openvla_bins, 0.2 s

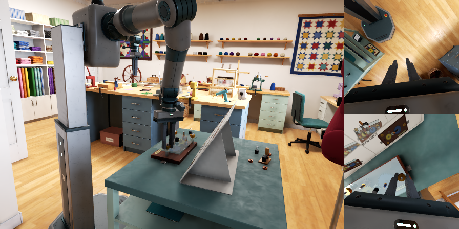R -21 143 982, -4 97 24, -88 7 -47, 25. L -293 -320 1686, -4 97 24, -46 -23 85, 31. Base. Camera 442, 4 -97 -24

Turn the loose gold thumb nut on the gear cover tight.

128 128 128 126 129 127 74 128 128 128 128 128 128 61 128 128 128
